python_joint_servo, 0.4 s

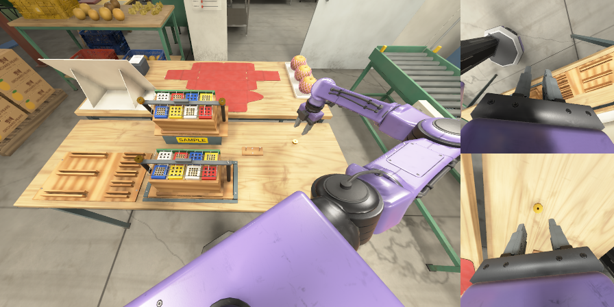R joints 62 99 104 94 -58 -91 -66, 378 -595 107, 0 2 -100, -100 6 0, 46. L joints 130 99 83 131 3 -164 42, 309 383 323, 0 0 -100, 94 35 0, 26. Torso joints 770. Base. Head -31 57. Camera 110 -36 665, 47 -28 -83, -51 -86 0
right.servo_j([1.088, 1.736, 1.814, 1.633, -1.017, -1.588, -1.145])
right.gripper.move(0.046)
left.servo_j([2.274, 1.724, 1.447, 2.284, 0.052, -2.865, 0.731])
left.gripper.move(0.026)
torso.move(0.770)
base.move(0.000, 0.000, 0.000)
head.move(-0.536, 0.987)

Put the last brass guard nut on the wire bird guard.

right.servo_j([1.062, 1.691, 1.717, 1.577, -1.094, -1.430, -1.243])
left.servo_j([2.273, 1.725, 1.448, 2.285, 0.053, -2.867, 0.732])
